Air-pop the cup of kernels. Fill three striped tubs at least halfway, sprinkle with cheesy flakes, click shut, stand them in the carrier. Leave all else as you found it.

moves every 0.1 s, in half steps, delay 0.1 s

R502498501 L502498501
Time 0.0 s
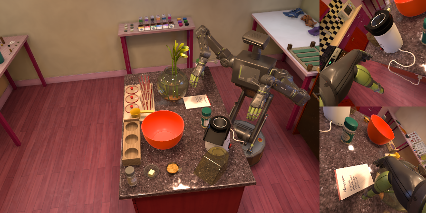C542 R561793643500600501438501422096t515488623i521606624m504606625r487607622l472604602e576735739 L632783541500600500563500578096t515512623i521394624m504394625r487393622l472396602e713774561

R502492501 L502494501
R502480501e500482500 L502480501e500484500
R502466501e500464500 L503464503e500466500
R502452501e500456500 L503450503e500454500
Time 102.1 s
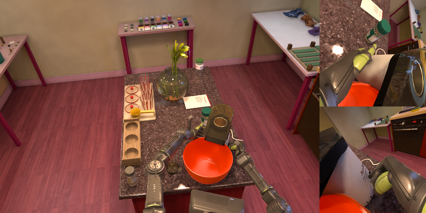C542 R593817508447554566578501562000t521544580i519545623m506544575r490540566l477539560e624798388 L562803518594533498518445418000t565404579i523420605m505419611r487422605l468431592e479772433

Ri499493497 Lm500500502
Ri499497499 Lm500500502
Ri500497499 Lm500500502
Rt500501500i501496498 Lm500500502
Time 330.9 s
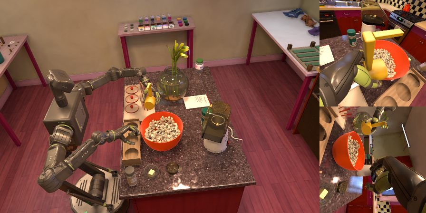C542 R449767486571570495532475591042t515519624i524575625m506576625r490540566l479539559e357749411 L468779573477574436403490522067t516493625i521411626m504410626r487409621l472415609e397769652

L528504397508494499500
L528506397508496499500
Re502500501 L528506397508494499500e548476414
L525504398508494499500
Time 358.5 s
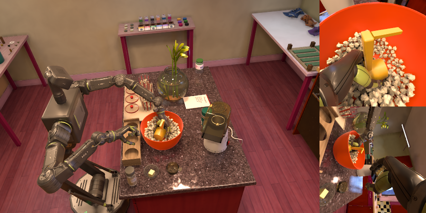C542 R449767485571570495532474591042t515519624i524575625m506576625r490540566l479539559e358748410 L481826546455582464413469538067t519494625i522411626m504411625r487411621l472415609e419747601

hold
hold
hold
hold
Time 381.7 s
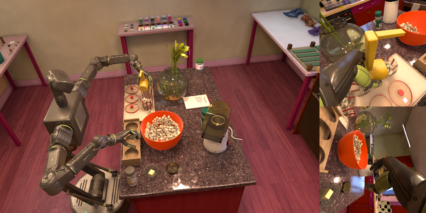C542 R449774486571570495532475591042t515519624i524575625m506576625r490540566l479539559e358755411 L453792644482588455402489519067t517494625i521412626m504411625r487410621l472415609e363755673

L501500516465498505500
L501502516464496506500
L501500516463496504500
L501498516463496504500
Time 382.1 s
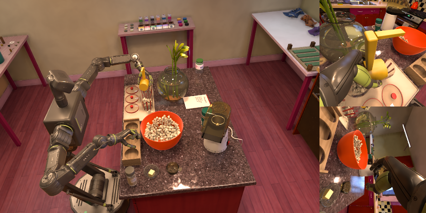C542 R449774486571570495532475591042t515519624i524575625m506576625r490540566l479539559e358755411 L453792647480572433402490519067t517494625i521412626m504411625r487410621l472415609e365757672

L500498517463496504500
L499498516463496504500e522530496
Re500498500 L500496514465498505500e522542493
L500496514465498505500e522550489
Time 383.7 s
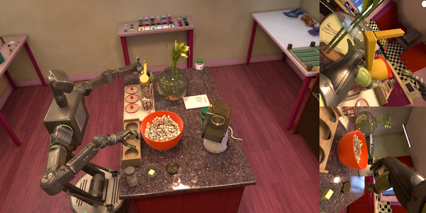C542 R449774486571570495532475591042t515519624i524575625m506576625r490540566l479539559e358755411 L455787657483498401401498517067t517494625i521412626m504411625r487410621l472415609e378782665

hold
L496494495508500499500
L497490490518502498500
L498486486527504497500e494490505
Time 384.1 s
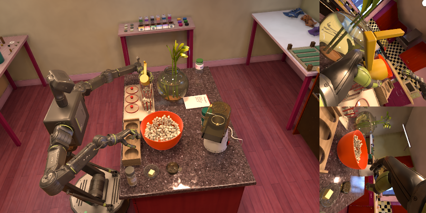C542 R449774486571570495532475591042t515519624i524575625m506576625r490540566l479539559e358755411 L455787656483500401401498517067t517494625i521412626m504411625r487410621l472415609e378782665

L498484482534504497500e493492507
L498484482537504496500e490488508
L498482482538504495500
L499482480538504495500
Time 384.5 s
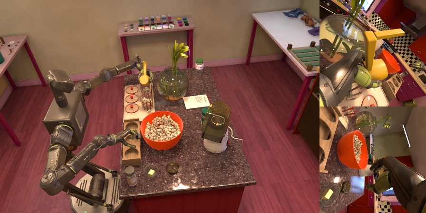C542 R449774486571570494532475591042t515519624i524575625m506576625r490540566l479539559e358755411 L455785653480523405402496519067t517494625i521412626m504411625r487410621l472415609e376779667

L499482480538504495500
L499482477537504496500
L499484470537504496500
L500484444535506495500
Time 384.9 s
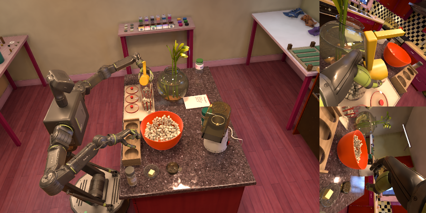C542 R449774486571570495532475591042t515519624i524575625m506576625r490540566l479539559e358755411 L455783650479550416402493521067t517494625i521412626m504411625r487410621l472415609e373774669

L503486419533506494500
L504486400533506494500
L506484390533506494500
L506486387531504495500e524486490
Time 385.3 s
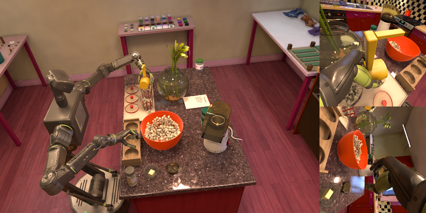C542 R449774486571570494532475591042t515519624i524575625m506576625r490540566l479539559e358755411 L456781635478571433403491523067t517494625i521412626m504411625r487410621l472415609e372772670

L506488387531504495500e536482484
L506488387529506493500
L509488389526506494500
L519494393517502500500
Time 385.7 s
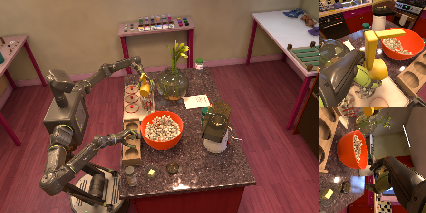C542 R449774486571570494532475591042t515519624i524575625m506576625r490540566l479539559e358755411 L458780611479585452404490525067t517494625i521412626m504411625r487410621l472415609e380768666

L531498397507498505500
L540504398500494507500
L543504401494494508500
L542504402494494508500e560490435
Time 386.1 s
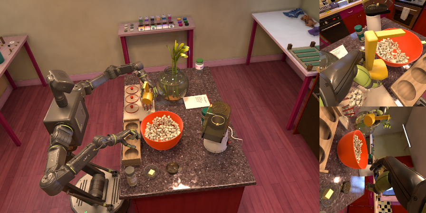C542 R449774485571570495532475591042t515519624i524575625m506576625r490540566l479539559e358755411 L464780588477588459404486523067t517494625i521412626m504411625r487410621l472415609e395767655

L542502402494494508500
L540502404494494508500
L542504402494494508500
L542504402495494507500
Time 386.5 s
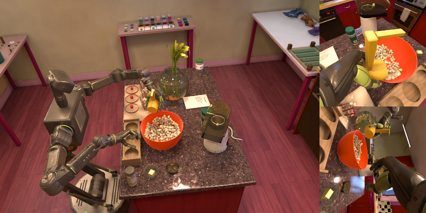C542 R449774485571570495532475591042t515519624i524575625m506576625r490540566l479539559e357755411 L473781566473585454404480520067t517494625i521412626m504411625r487410621l472415609e408765639

L540504404495494507500
L540504404494494508500
L540504404494494508500e527474392
L540504408495494507500e519468386
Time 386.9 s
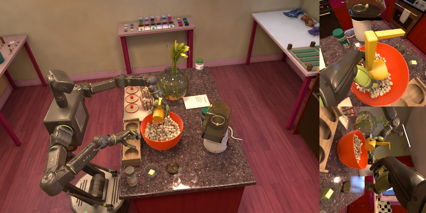C542 R449774485571570495532475591042t515519624i524575625m506576625r490540566l479539559e357755410 L483782544469581450405474516067t517494625i521412626m504411625r487410621l472415609e417763618

L538504414495494507500
L522524427493496510500
L503546446491498513500
L487570469490500518500e499524463
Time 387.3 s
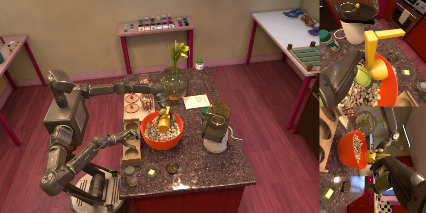C542 R449774485571570495532474591042t515519624i524575625m506576625r490540566l479539559e357755410 L491785525465577446406468514067t517494625i521412626m504411625r487410621l472415609e419758593

Re503506500 L473586486489502519500e503536500
L477562498492502514500
L487530505
hold
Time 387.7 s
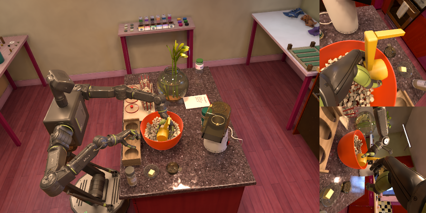C542 R449775485571571495532475591042t515519624i524575625m506576625r490540566l479539559e358756410 L487801520455568442412457517067t517494625i521412626m504411625r487410621l472415609e419765590

hold
hold
hold
L497498505
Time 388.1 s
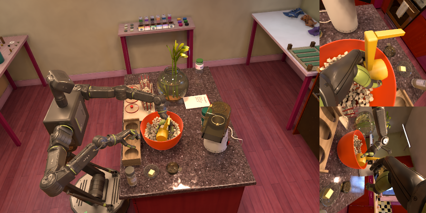C542 R449774485571570495532474591042t515519624i524575625m506576625r490540566l479539559e358755410 L487801519455568442412457518067t517494625i521412626m504411625r487410621l472415609e419765590

L497498508
hold
hold
hold
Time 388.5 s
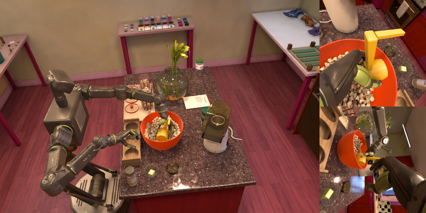C542 R449774485571570495532475591042t515519624i524575625m506576625r490540566l479539559e358755410 L487801520455568442412457518067t517494625i521412626m504411625r487410621l472415609e419765590

L484526506495502504500
L474552509491504509500
L474558513490502510500
L475548514490502510500
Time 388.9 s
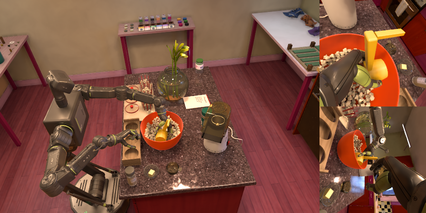C542 R449774485571570495532474591042t515519624i524575625m506576625r490540566l479539559e358755410 L484807521452565441413454520067t517494625i521412626m504411625r487410621l472415609e419770594

L473546520493502510500
L473542525497502508500
L471536531500502507500
L470528535503504507500e496510537
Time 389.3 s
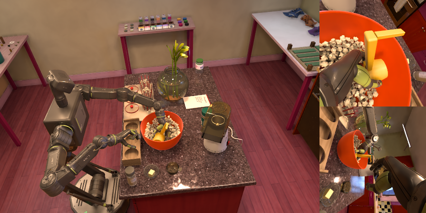C542 R449774485571570495532474591042t515519624i524575625m506576625r490540566l479539559e358755410 L479817524447558438417449524067t517494625i521412626m504411625r487410621l472415609e418778601

L470514540510506507500e497498532
L469502544515510506500e500488524
L474498548517514504500
L484498550517518504500
